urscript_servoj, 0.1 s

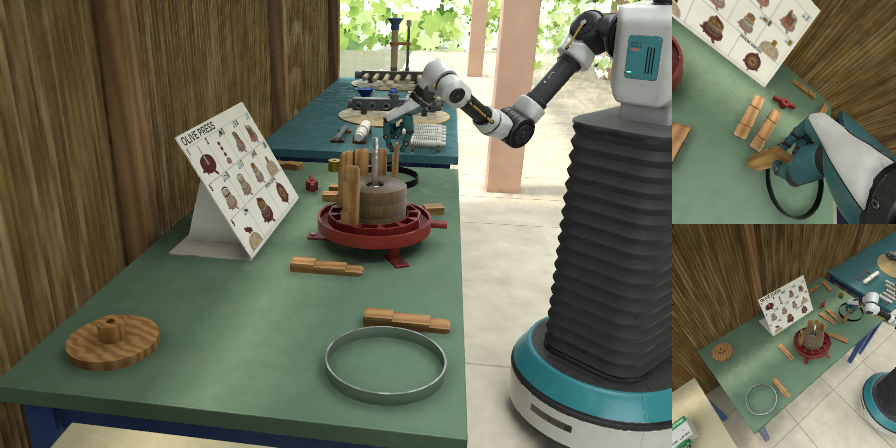R joints 33 18 93 -9 -96 41, 543 -417 137, 0 0 -100, 64 -76 0, 5, tips 15 32 124, 16 60 126, 6 43 74, -10 40 66, -22 39 60. Torso joints 303. Base. Camera 1713 801 560, -58 -73 -36, -79 62 0
servoj([0.5747, 0.3205, 1.6303, -0.1618, -1.6804, 0.7213])
rq_move(242)
set_thumb([0.015, 0.032, 0.124])
set_index([0.016, 0.060, 0.126])
set_middle([0.006, 0.043, 0.074])
set_ring([-0.010, 0.040, 0.066])
set_little([-0.022, 0.039, 0.060])
set_torso([0.303])
set_base([0.000, 0.000, 0.0000])

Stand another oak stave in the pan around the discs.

servoj([0.5753, 0.3201, 1.6295, -0.1613, -1.6806, 0.7196])
rq_move(254)
set_thumb([0.015, 0.035, 0.124])
set_index([0.017, 0.055, 0.126])
set_ring([-0.010, 0.041, 0.066])
set_little([-0.021, 0.039, 0.059])
